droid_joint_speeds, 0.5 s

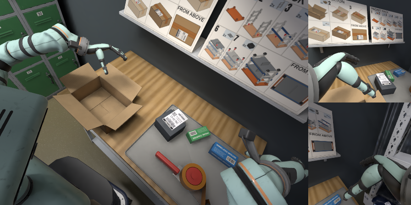R joints 61 141 -30 126 103 -79 137, 404 -467 429, 63 -2 -77, 26 -94 24, 81, tips 13 -10 103, 18 89 104, 3 90 105. L joints 75 71 -36 114 105 -57 84, 511 90 347, -6 -77 -64, -98 17 -12, 81, tips 13 10 103, 18 -89 104, 3 -89 105. Torso joints 212. Base. Camera 144 -237 793, 54 20 -82, 49 -86 11

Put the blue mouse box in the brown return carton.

[-0.23, -0.77, 0.02, -0.85, 0.44, 0.17, -1.72, 0.00, 0.000, 0.000, 0.000, 0.000, 0.000, 0.000, 0.000, 0.000, 0.000, -0.01, 0.00, 0.00, 0.01, 0.00, 0.00, 0.00, 0.00, 0.000, 0.000, 0.000, 0.000, 0.000, 0.000, 0.000, 0.000, 0.000, 0.001, 0.000, 0.000, 0.000]
